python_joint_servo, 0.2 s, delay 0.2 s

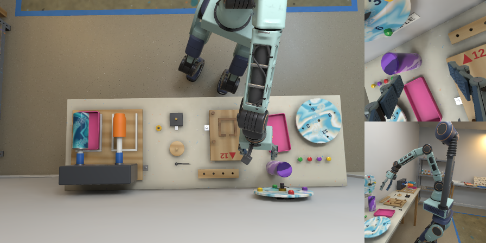R joints -23 19 0 105 28 39 -13, 509 288 1054, 19 40 -90, 31 -89 -33, 84. Torso joints 372. Camera 614 37 2048, -10 -4 -99, -40 92 0
arm.servo_j([-0.400, 0.339, -0.007, 1.833, 0.491, 0.678, -0.225])
arm.gripper.move(0.084)
torso.move(0.372)

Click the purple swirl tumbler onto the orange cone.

arm.servo_j([-0.705, 0.453, -0.049, 1.657, 0.111, 0.675, -0.051])
